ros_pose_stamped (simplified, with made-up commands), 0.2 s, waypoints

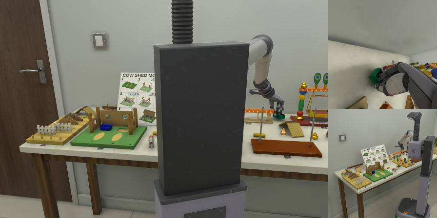R 384 -613 813, -21 -1 -98, 7 -100 0, 0, tips 13 32 104, 20 44 106, 5 45 106, -8 35 51. Base. Camera -762 247 1296, 93 -21 -32, -23 -97 -3
pose: {position: {x: 0.3838, y: -0.6126, z: 0.8125}, orientation: {x: 0.994, y: 0.035, z: -0.106, w: 0.002}}
gripper: {position: 0.0000}
thumb: {thumb_x: 0.0128, thumb_y: 0.0321, thumb_z: 0.1044}
index: {index_x: 0.0200, index_y: 0.0441, index_z: 0.1056}
middle: {middle_x: 0.0050, middle_y: 0.0447, middle_z: 0.1056}
ring: {ring_x: -0.0083, ring_y: 0.0345, ring_z: 0.0512}
base: {forward: 0.0000, left: 0.0000, turn_left: 0.000}

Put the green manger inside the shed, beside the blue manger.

pose: {position: {x: 0.3851, y: -0.6078, z: 0.8654}, orientation: {x: 0.994, y: 0.035, z: -0.106, w: 0.002}}
thumb: {thumb_x: 0.0133, thumb_y: 0.0375, thumb_z: 0.1028}
index: {index_x: 0.0192, index_y: 0.0411, index_z: 0.1046}
middle: {middle_x: 0.0056, middle_y: 0.0422, middle_z: 0.1049}
ring: {ring_x: -0.0083, ring_y: 0.0348, ring_z: 0.0507}
base: {forward: 0.0001, left: -0.0001, turn_left: 0.000}
